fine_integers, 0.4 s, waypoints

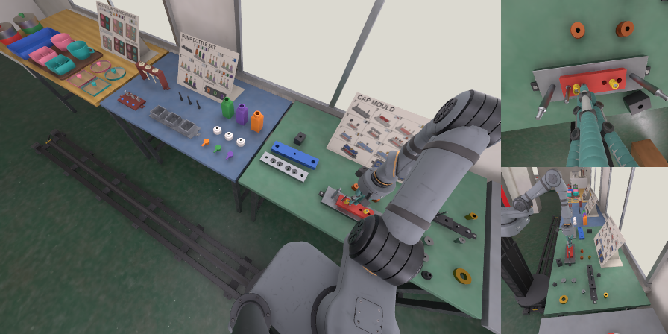R 500 67 82, -1 -1 -100, 70 -72 0, 6. Base. Head 40 60. Camera -10 211 891, 38 32 -87, 64 -77 0
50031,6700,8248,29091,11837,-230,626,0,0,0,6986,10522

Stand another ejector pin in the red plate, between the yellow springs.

50031,6699,8048,29098,11840,-258,2146,-5,15,1,6986,10522
